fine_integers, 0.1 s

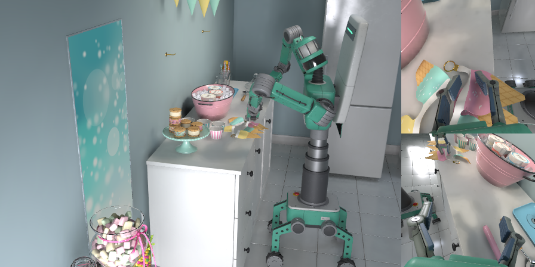R 333 -490 132, 49 66 -57, 83 -56 7, 116. L 417 -69 37, 12 -73 -68, -99 -16 0, 30. Base. Camera 287 2689 1016, 15 -92 -36, -99 -16 0
33308,-48971,13184,-21759,-12037,-11927,11596,41677,-6865,3696,18899,-16010,8265,3040,0,0,0

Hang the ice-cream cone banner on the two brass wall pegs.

33261,-49040,13196,-21754,-12047,-11947,11600,42009,-8016,5499,19931,-16161,7697,3101,10,5,1
